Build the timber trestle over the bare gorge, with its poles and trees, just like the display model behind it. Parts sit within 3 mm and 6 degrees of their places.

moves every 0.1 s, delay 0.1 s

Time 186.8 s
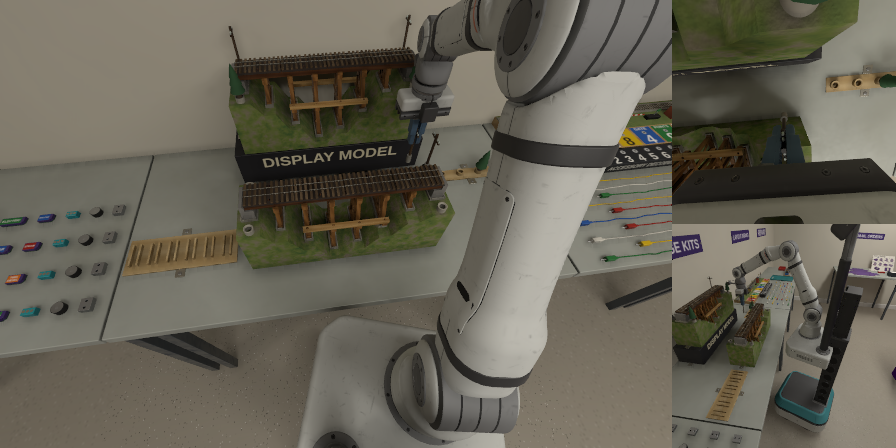C556 R545620390501600500599499513006e544522303 E510557

R440479482
R440479481
R440480481
R441480482
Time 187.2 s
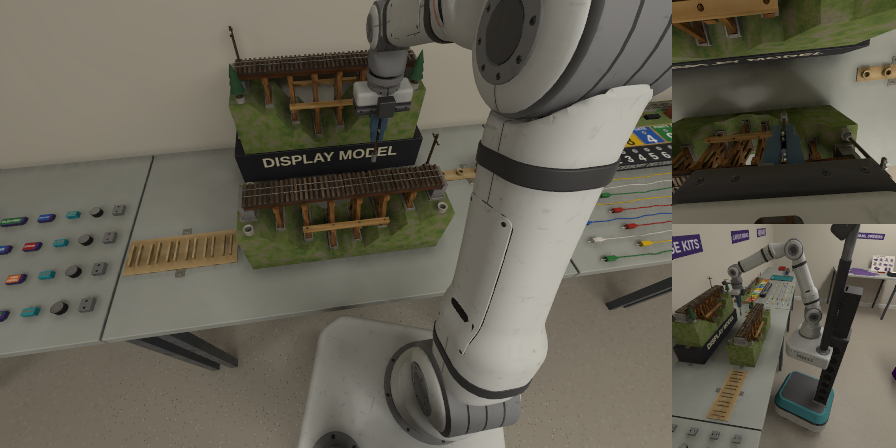C557 R524613383501600500599499513006e539519297 E510557

R441480482
R440479482500500501500
R440479482
R440480482
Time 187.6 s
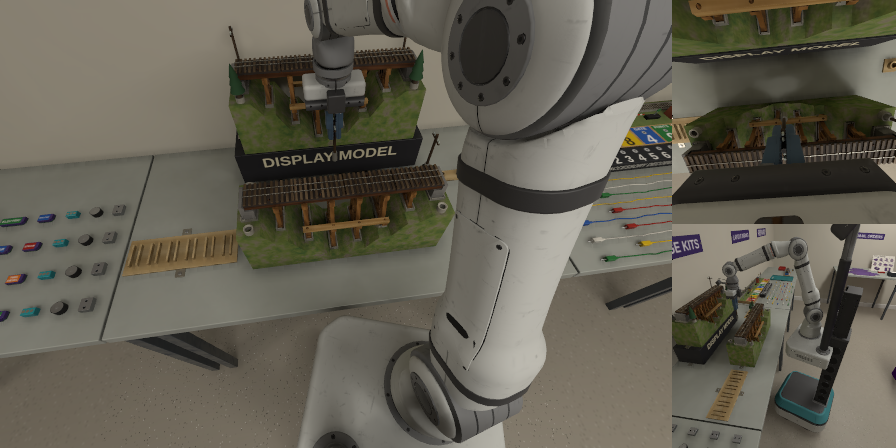C557 R499605375501600500599499513006e532518292 E510557

R441480482
R441481482
R442485482
R444492483
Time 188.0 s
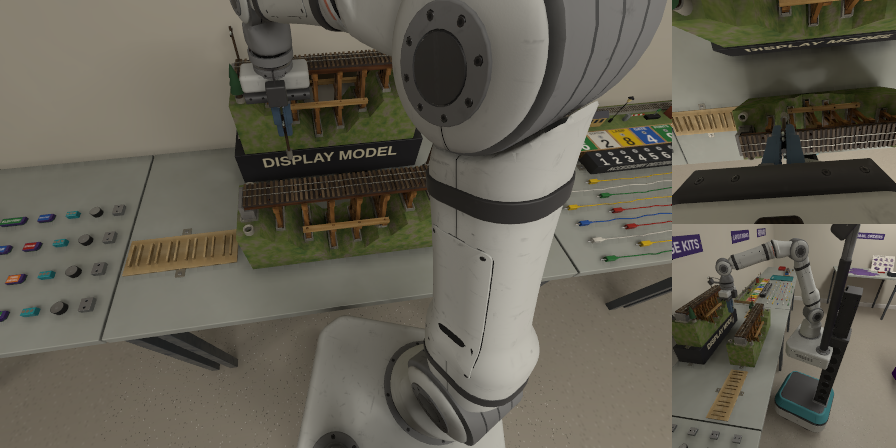C556 R474596368501600501599499513006e525519291 E510557

R454501486
R466511489
R481523495
R493531499
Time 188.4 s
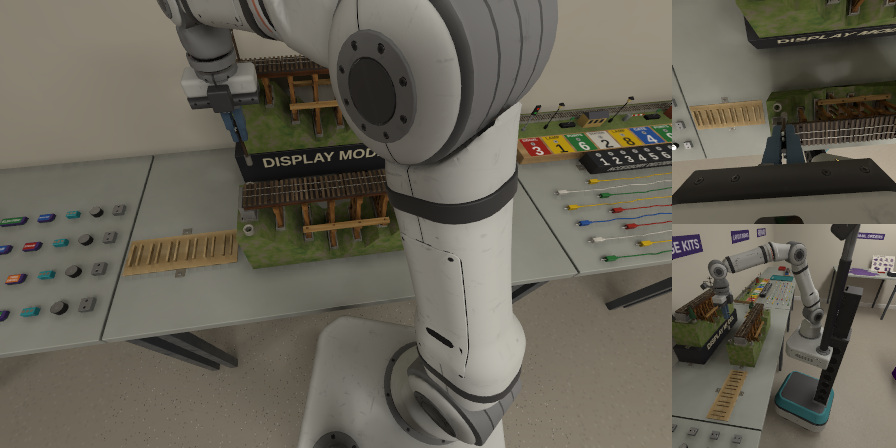C556 R454597362500600500599499513006e515523293 E510557

R499529500
R501521500
R500510500
R500503500
